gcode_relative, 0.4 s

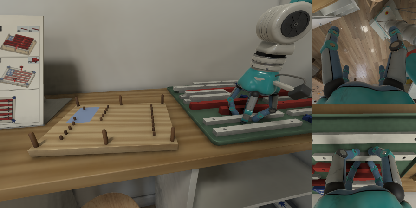R 265 -455 19, 9 -4 -100, 95 30 7, 30, tips 0 -21 123, 22 0 123, 0 22 123, -22 0 123. L 332 248 203, 0 0 -100, 0 -100 0, 126, tips 0 73 123, 73 0 123, 0 -73 123, -73 0 123. Base. Head -38 24. Camera 149 -57 202, 72 -56 -41, -62 -79 0

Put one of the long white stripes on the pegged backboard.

T1 G91 G1 X0.0 Y0.0 Z0.0 A0.0 B0.0 C0.0 S9.4
T1 M100 (thumb) 0.0 13.2 -5.6
T1 M100 (index) -18.6 0.0 -8.7
T1 M100 (middle) 0.0 -18.4 -8.6
T1 M100 (ring) 18.1 0.0 -8.5
